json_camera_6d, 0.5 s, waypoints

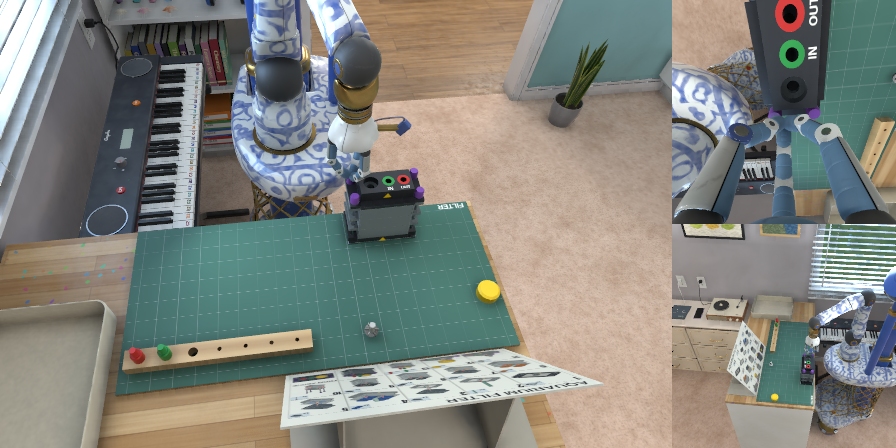R 31 -103 932, -1 59 81, -46 72 -53, 0, tips 0 -7 147, 6 4 146, -8 4 146. Base. Camera 873, 2 -59 -81
{"arm": {"position": [0.031, -0.103, 0.932], "rotation": [0.890, 0.373, -0.264, -0.457, 0.716, -0.528], "gripper": 0.000, "thumb": [0.000, -0.007, 0.147], "index": [0.006, 0.004, 0.146], "middle": [-0.008, 0.004, 0.146]}, "base": [0.000, 0.000, 0.000]}

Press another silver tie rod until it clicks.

{"arm": {"position": [0.029, -0.096, 0.959], "rotation": [0.862, 0.417, -0.289, -0.507, 0.695, -0.509], "gripper": 0.000, "thumb": [0.000, -0.003, 0.144], "index": [0.001, 0.000, 0.143], "middle": [-0.003, 0.002, 0.144]}, "base": [0.000, 0.000, 0.000]}
